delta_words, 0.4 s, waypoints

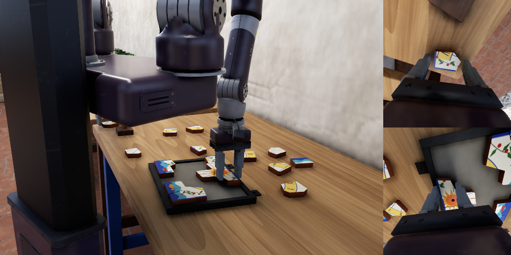R 102 391 878, 0 100 0, -96 0 -28, 40. L -333 406 1433, 0 100 0, -82 0 -58, 78. Base. Camera 431, 0 29 96, 100 -1 0

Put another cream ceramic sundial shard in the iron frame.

R right 0 open 15 L left 1 up 1 tipaway 0 close 30 B500500500
